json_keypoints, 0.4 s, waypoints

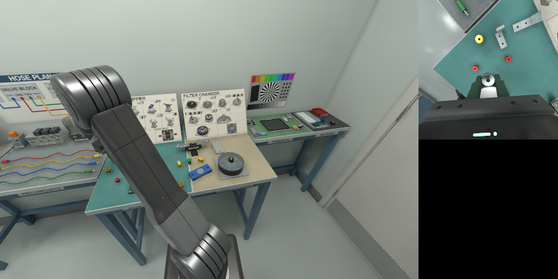R 488 388 122, 0 0 -100, 89 -45 0, 29. Base. Camera -83 -4 648, 79 -6 -62, -8 -100 0
{"arm": {"points": [487.3, 388.4, 241.6, 465.8, 399.3, 121.5, 509.5, 377.3, 121.6]}, "base": [0.0, 0.0, 0.000]}

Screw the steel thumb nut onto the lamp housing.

{"arm": {"points": [490.2, 245.5, 250.8, 480.1, 246.3, 130.8, 499.9, 244.0, 130.7]}, "base": [0.1, -0.1, 0.000]}
